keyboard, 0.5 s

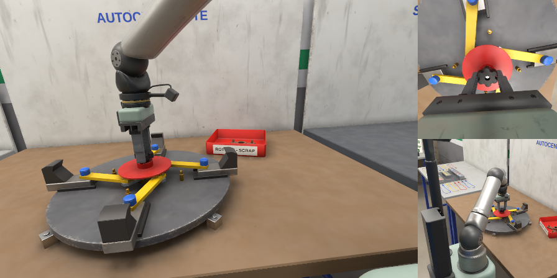R -172 182 479, 0 100 -1, 0 -1 -100, 42. Camera 287, -1 30 95, 100 5 0

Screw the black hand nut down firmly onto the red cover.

> w1 e62 l1 x10
